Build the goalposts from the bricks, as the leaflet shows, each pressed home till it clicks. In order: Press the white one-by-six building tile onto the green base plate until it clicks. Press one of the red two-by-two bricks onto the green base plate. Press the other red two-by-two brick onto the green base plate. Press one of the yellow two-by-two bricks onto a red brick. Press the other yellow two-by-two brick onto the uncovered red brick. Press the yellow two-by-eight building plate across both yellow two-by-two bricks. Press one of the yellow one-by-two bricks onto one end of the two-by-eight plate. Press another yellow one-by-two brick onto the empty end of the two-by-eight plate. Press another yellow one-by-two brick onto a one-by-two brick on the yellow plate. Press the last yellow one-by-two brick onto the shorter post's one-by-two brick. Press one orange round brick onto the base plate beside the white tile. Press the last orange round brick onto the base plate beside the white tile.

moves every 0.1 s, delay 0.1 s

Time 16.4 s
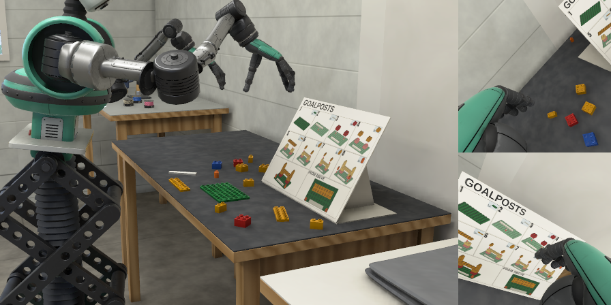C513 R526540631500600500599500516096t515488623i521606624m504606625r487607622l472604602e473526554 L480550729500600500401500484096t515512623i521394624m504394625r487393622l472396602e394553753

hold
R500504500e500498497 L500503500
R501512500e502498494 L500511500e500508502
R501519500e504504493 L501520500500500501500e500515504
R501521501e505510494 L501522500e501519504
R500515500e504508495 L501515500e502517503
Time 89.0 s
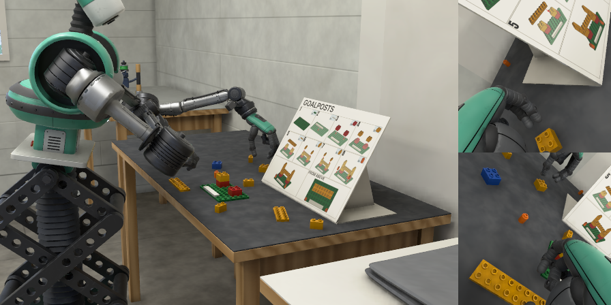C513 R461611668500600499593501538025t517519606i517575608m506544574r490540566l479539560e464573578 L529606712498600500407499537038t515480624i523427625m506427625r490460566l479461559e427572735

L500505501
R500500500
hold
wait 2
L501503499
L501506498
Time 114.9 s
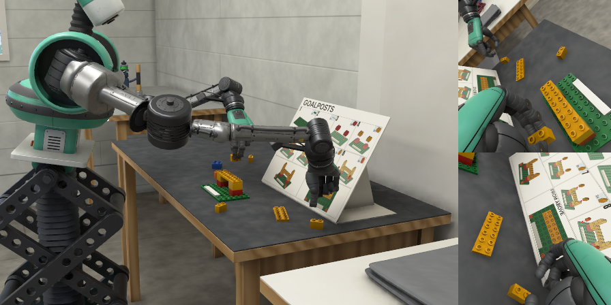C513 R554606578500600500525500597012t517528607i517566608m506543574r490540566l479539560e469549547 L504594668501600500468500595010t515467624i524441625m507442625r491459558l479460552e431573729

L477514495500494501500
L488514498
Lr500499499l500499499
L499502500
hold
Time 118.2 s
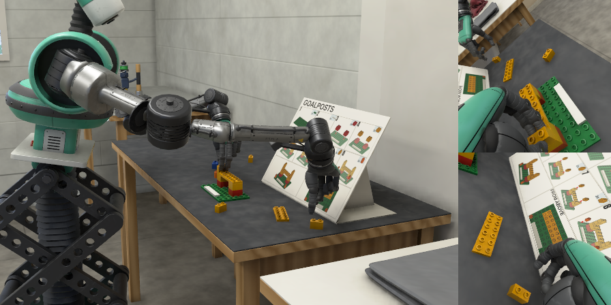C513 R554605578500600500525500597057t518505624i518594626m504560613r490540566l479539560e469549547 L496603665500600497465503594010t515467624i523441625m507442625r490457556l478458551e421578732

Rt498493498m501521500
Rt498497499m500509500
Rm500506500 Lt503477491
hold
hold
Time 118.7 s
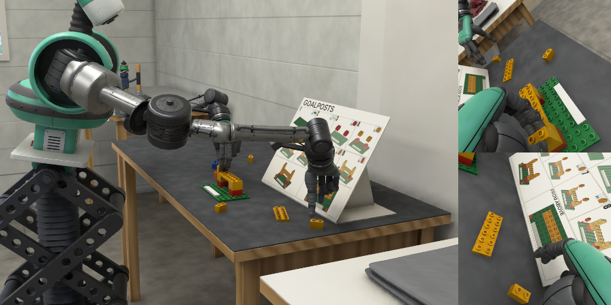C513 R554605578500600500525500597096t515488623i524606624m506606625r490540566l479539560e469549547 L496603665500600497465503594010t515466624i523441625m507442625r490457556l478458551e421578732

R500501500t500505501i500493501m500495500 L499500500t502487496i499505498m499506497
R500502500t500510501i500487501m500489500 L499499500t500499500i500501500m500501500
R500503500t500513501i500487500m500488500 L499498500t500501500i500499500m500499500
R500502500t500513500i500489500m500488500 L500496500t500502500i500499500m500499500
R500502501t500513500i500488500m500488500 L500488500t500502500i500498500m500498500
R499502501t500513500i500487500m500488500 L501479503501499500500t500502500i500498500m500498500
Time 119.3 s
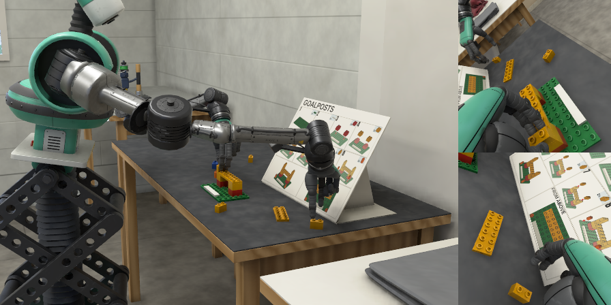C513 R554607578500600500525500597071t515504624i524588625m506591625r490540566l479539560e469549547 L496602665500600497465502594015t515469624i524439625m507440626r490457556l478458551e422578732

R499502500t500513500i500488500m500488500 L505474515501494500500t500502500i500497500m500495500r500501501l500501501
R500502500t500511500i500488500m500488500 L509475530500489501500i500497500r500501502
R500503500t500510500i500488500m500488500 L512485542500484501500r500500505l500501504
R500503501t500509500i500495500m500489500 L514495549501481500500t500501500m499499500r500501504l501501504
Rt500508500i500496500m500495500 L515501551501480500500i500499500r500502507l501501506
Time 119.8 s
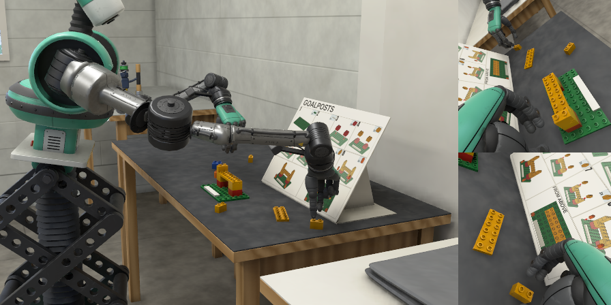C513 R554608578500600500525500597033t515522624i524568626m506571626r490540566l479539560e469550548 L500591679500600498449501586021t515471624i524435625m507435626r490458559l478460553e421574737

R499502500t500503500m500496500 L515504551501480500500r500501505
R499503500t500499500m500499500 L515506550501480500500r500500504l500501504
R500503500t500504499i499496499m500496499r500500499l500500499 L515506550501480501500l500500502
Rt500502500i500499500m500499500r500499500l501500500 L515505550501480500500r500500501l500500501
Rt500503499i500499499m500498499r500500499 L514506551501480500500
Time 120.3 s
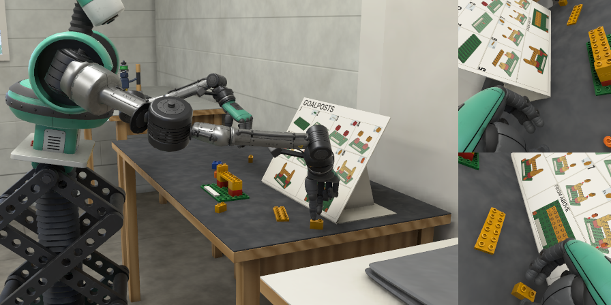C513 R554610578500600500525500597021t515528624i523564625m506565625r490540566l479539559e469550548 L509594709499600499419500559022t515472624i524435625m506435626r490459566l478461559e413570744

Rt500500501i500502500m500501500r500500501 L514506550501481500500
Rt500499500 L515506550501481500500
Ri500501501 L515508549501480500500
L514510549502480500500
L513515545502482500500
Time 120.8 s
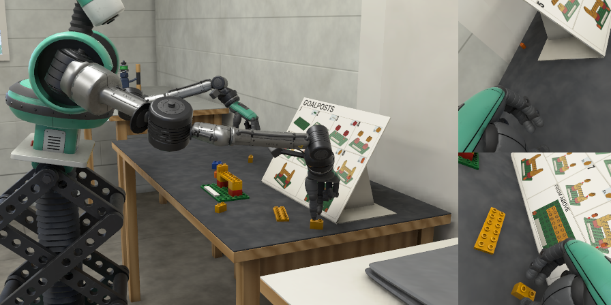C513 R554609578500600500525500597023t515528624i524566625m506565625r490540566l479539560e469550548 L516598733499600499404499529022t515472624i524435625m506435626r490459566l478461559e412568746

L512519539501485499500
L508523526501490499500
L504523514501494500500
L501515505
hold
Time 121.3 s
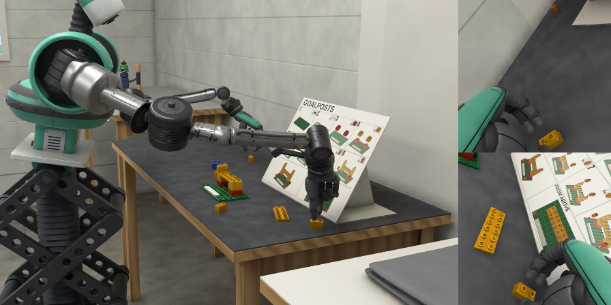C513 R554610578500600500525500597023t515528624i524566626m506566625r490540566l479539560e469550548 L520608748499600500400499509022t515472624i524435625m506435626r490459566l478461559e414569745

hold
hold
R503500500
R505501501500499500500
R503507501
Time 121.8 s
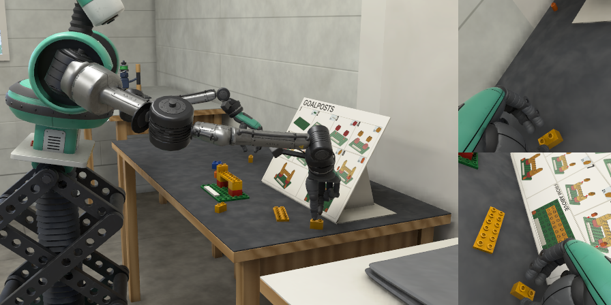C513 R555610578500600500525500597023t515528624i524566626m506566625r490540566l479539560e470550551 L520608748499600501400499509022t515472624i524435625m506435626r490459566l478461559e413569745

R501513500
R500514499
R499511500
R499507500500500500500
hold
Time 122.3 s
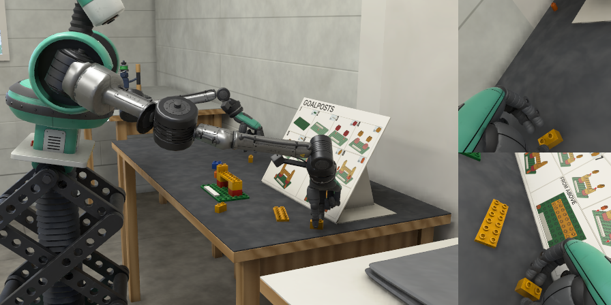C513 R555615578500600500525500597023t515528624i524566626m506566625r490540566l479539560e471551554 L520608748499600501400499509022t515472624i524435625m506435626r490459566l478461559e413569745

hold
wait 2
R501499499t500502500i500496499m500498500
Rt500504500i500494499m500496500
Ri500495500m500496500
Rt500504500i500496500m500496500
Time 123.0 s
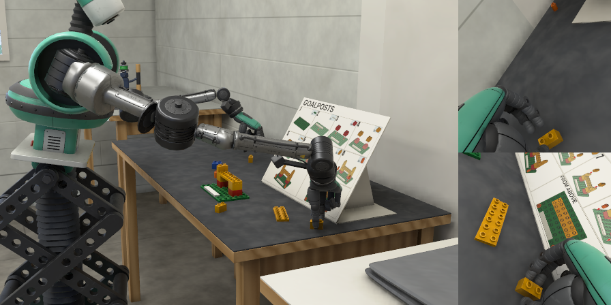C513 R556616578500600500525500597017t515530624i524561625m506563625r490540566l479539560e472551555 L520608748499600501400499509022t515472624i524435625m506435626r490459566l478461559e413569745

Rt500503500i500496500m500496500
R500497500t500499500i500495500m500495500
R499487502500499500500t500504499i499498499m500499499r500500499
R496475505500498500500t501515495i499495497m500496497r500500497l500500498
R488470515500496500500t503524492i498493497m500493496l500500497
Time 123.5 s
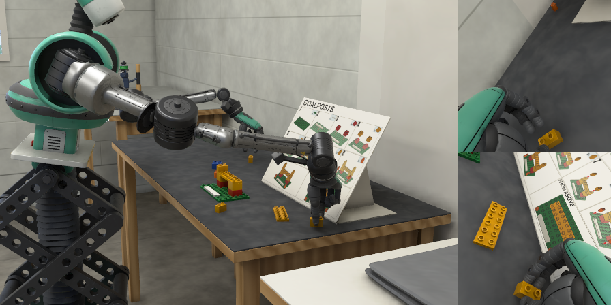C513 R555612579500600500524500597013t515531624i523558625m506559625r490540566l479539560e472551554 L520609748499600501400499509022t515472624i524435625m506435626r490459566l478461559e413569745

R479471526500493500500t503523491i498490496m500490495r500500497
R471477535501490500500i498489496r500500497l501500497e488499479
R468482539501488500500t502521492i498488495m499489495r500500497e490499484
R467487541500488501500r500500497l501500498e494501491
R466491542500488501500r500500497l500500498e496503495
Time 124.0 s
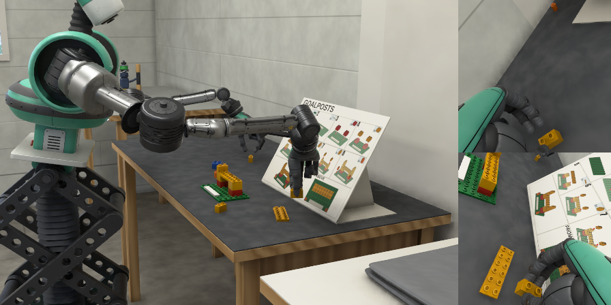C513 R540599597500600500506500600010t515534624i523559625m506560625r490540561l479539555e465550542 L520609748499600501400499509022t515472624i524435625m506435626r490459566l478461559e413569745

R466491542501487500500
R466491542501487500500i498488496r500501498l500500498
R466490542501488501500
R466491542500488501500
R467492542500488501500r499501499l500501499
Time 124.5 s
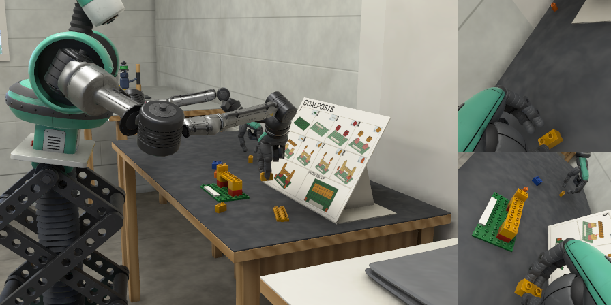C513 R523595617500600500485500599010t515534624i523559625m506559625r490540558l479539553e465552542 L520608748499600501400499509022t515472624i524435625m506435626r490459566l478461559e413569745

R467494542501488500500e507502513
R467499540501488500500e507503514
R470505536500489500500r500501499l500501499e506505516
R479513526500492500500
R488518515 L500500500
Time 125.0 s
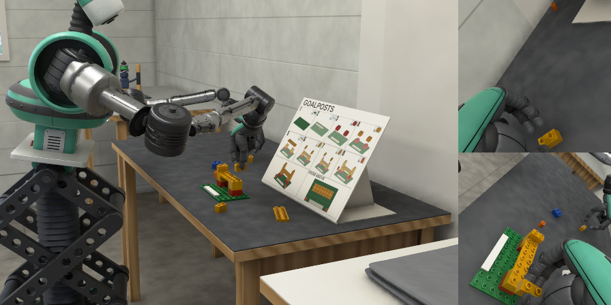C513 R506596638500600500464500593010t515534624i523559625m506559625r490542557l478541551e468554550 L520608748499600501400499509022t515472624i524435625m506435626r490459566l478461559e413569745

R494514506501498501500r500501499l500501500
hold
R501499500500500500500
hold
R500500500
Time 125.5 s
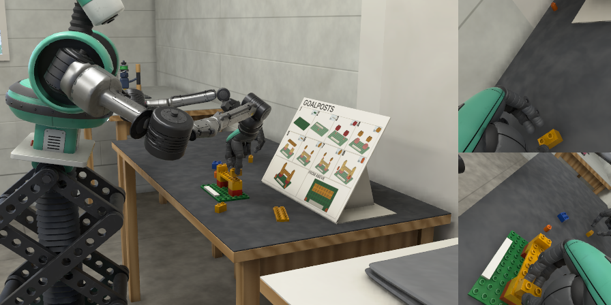C513 R505599640500600500462500593010t515534624i523559625m506559625r490543556l478542551e468556551 L520609748499600501400499509022t515472624i524435625m506435626r490459566l478461559e413569745

R501502500501502502500
R502504500501503504500
R502505500501502503500
R500505500
R499505500
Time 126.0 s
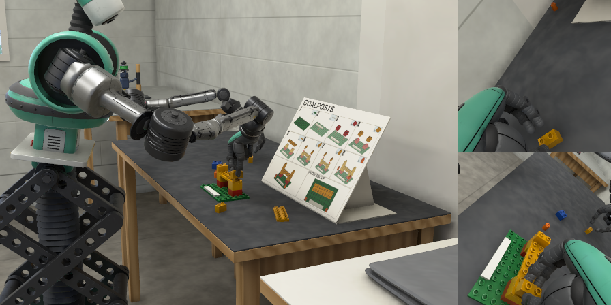C513 R505601640496600501465497594010t515534624i523559625m506559625r490543556l478542551e468557552 L520609748499600501400499509022t515472624i524435625m506435626r490459566l478461559e413569745

R499505500
R500505500
R500506500
R500508500
R500510500
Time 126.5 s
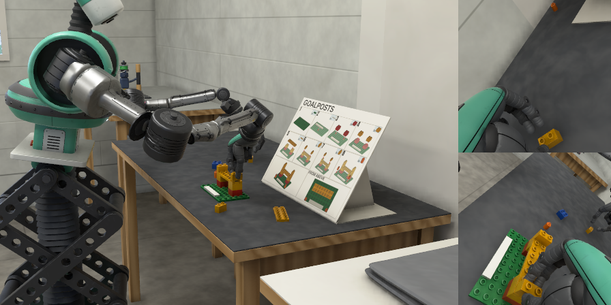C513 R505603640496600502465497594010t515533624i523558625m506559624r490543556l478542551e467558552 L520608748499600501400499509022t515472624i524435625m506435626r490459566l478461559e413569745

R501500500500500500500t501522492i499489496m499491497
hold
R500498501500500500500
hold
hold
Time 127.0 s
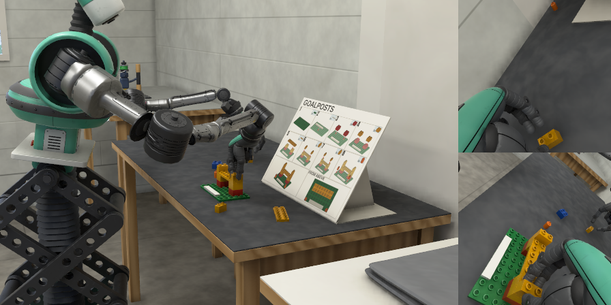C513 R505603640496600502465497594010t515534624i524558625m505559625r490543556l478542551e467558552 L520609748499600501400499509022t515472624i524435625m506435626r490459566l478461559e413569745

hold
L500501500
L499504499
L499508499500499499500
L499512499
L500513499
